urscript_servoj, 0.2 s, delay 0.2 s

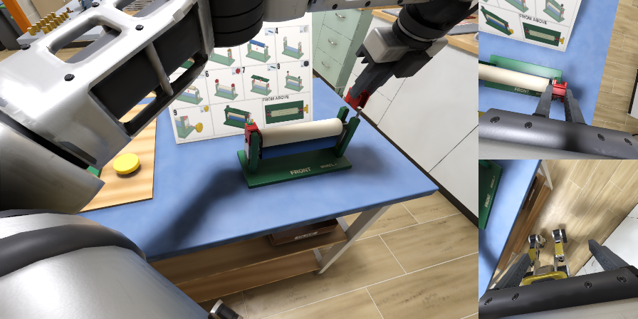R joints 129 50 -93 124 -54 98 -105, 297 -168 1120, 0 0 -100, 0 -100 0, 110. L joints 106 0 -98 54 -92 96 -83, 575 37 1051, 24 24 -94, 71 -70 0, 23. Torso joints 393. Base. Head 32 47. Camera 107 42 1266, 58 36 -73, 53 -85 0
servoj([2.2583, 0.8777, -1.6313, 2.1607, -0.9419, 1.7111, -1.8260]) # right
rq_move(0) # right
servoj([1.8477, 0.0064, -1.7127, 0.9408, -1.6101, 1.6698, -1.4501]) # left
rq_move(203) # left
set_torso([0.393])
set_base([0.000, 0.000, 0.0000])
set_head([0.5588, 0.8214])

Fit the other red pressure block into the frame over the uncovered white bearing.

servoj([1.8039, 0.0225, -1.7327, 0.9865, -1.6322, 1.6279, -1.4105]) # left
rq_move(233) # left
set_base([0.000, 0.000, -0.0001])
